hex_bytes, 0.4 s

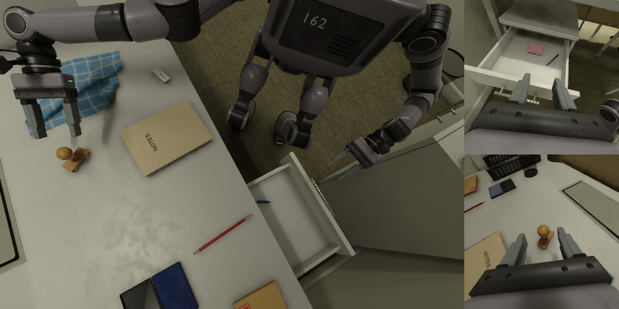R -336 490 203, 10 56 -82, -99 1 -11, 62. L 428 658 180, -69 54 -48, -55 4 83, 46. Camera 848, 11 94 32, 99 -12 0

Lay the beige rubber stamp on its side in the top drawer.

7FE80B7FA800800800572800800800800800800837
